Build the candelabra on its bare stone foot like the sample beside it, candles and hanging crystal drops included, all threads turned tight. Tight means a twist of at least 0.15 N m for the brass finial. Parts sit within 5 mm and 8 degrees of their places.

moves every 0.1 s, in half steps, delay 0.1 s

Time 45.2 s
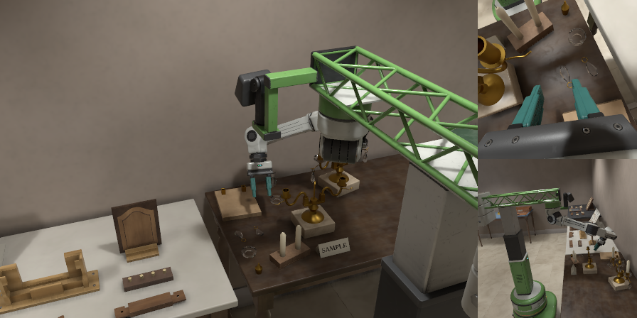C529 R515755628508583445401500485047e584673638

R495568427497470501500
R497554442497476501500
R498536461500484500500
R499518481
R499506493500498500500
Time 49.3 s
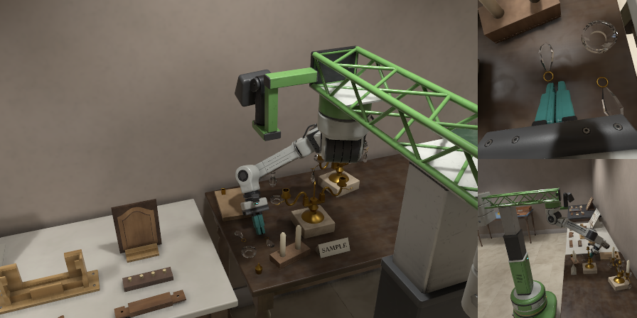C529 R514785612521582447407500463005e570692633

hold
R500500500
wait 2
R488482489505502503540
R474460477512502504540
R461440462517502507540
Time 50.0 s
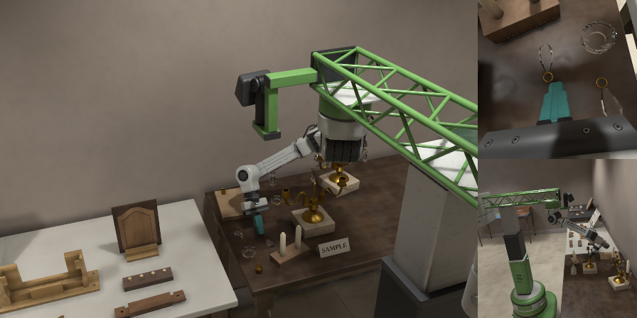C529 R513783612520583448407500464000e571691633

R455430452520504508540
R461430446523504508540
R472440445525504508532
R503466452522504509500
R535494464522504509500
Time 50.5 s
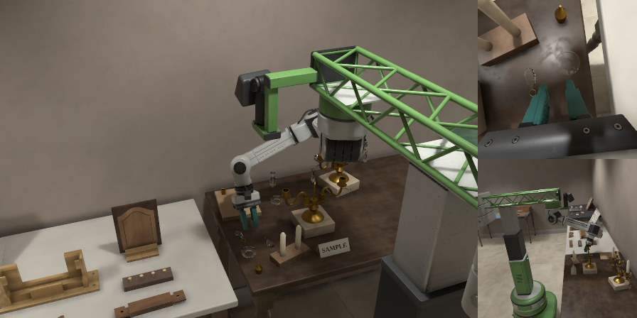C529 R503767599513593465406500467033e568678638

R566516485525504508500
R583526500528504508500
R576526510523504508500
R554518510515504506500
R528508508508502502500
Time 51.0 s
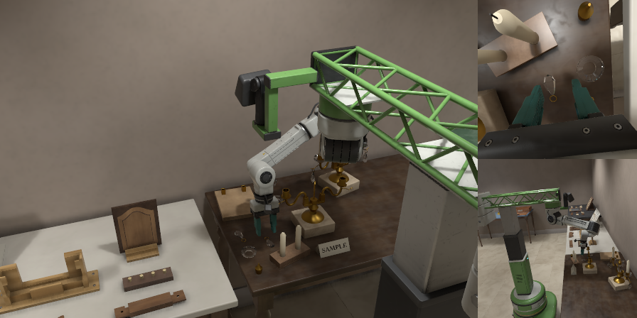C529 R519770595504599487405500470047e579671639

hold
hold
R500500500
R500504500500500500497
R500522500500498500500
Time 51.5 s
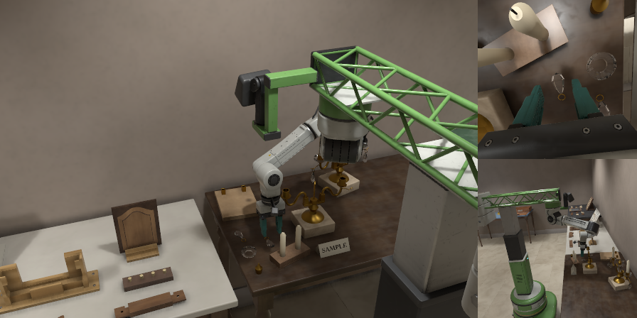C529 R522771596503599490404500471047e581670639

R500540500499496497500
R500552500
R502556501500498500497
R502546501
R501532498500500500497
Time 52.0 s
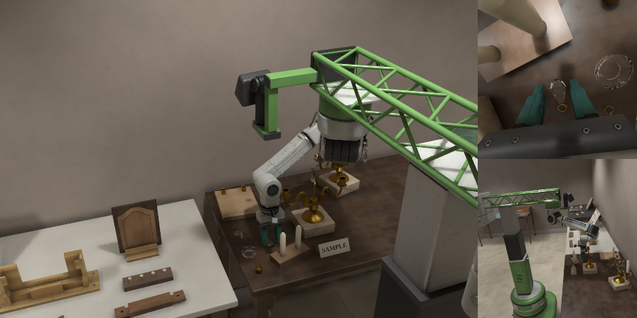C529 R522783597504599490405501469041e579677638

hold
R500504500
hold
R500500500500500500497
hold
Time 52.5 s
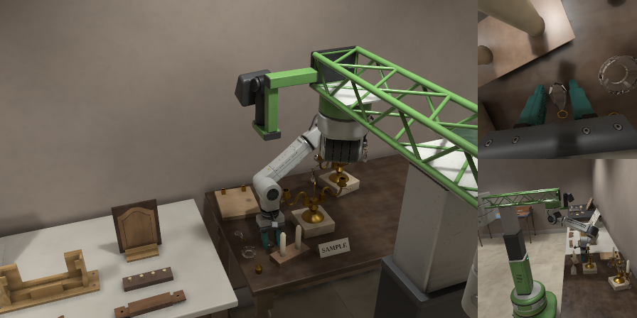C529 R522786596504599490405501469035e578680637

R500500500500500500497
hold
R500500500500500500497
hold
R500500500500500500497
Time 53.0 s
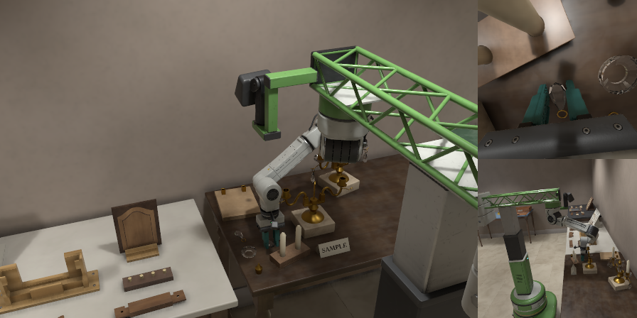C529 R522786596504599490405501469029e578680637

hold
R500500500500500500497
hold
R500500500500500500497
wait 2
R497482496504502502500
R491466491506506501500
R477458479512514502500
